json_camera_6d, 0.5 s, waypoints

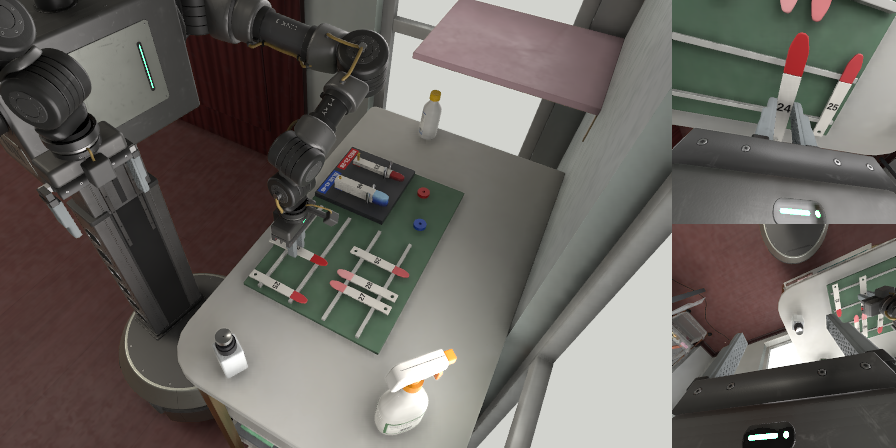R -349 -29 727, -2 64 77, 63 -59 51, 110. L -92 54 1099, -2 64 77, -49 66 -57, 20. Base. Camera 952, 2 -64 -77
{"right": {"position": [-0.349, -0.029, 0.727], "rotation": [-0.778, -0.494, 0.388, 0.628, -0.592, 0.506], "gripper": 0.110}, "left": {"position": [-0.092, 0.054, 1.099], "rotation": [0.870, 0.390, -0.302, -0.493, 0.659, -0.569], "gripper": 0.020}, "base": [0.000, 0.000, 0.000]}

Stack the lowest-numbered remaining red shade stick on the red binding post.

{"right": {"position": [-0.349, -0.030, 0.727], "rotation": [-0.778, -0.494, 0.388, 0.628, -0.591, 0.507], "gripper": 0.110}, "left": {"position": [0.017, -0.081, 1.188], "rotation": [0.871, 0.386, -0.304, -0.491, 0.661, -0.567], "gripper": 0.014}, "base": [0.000, 0.000, 0.000]}
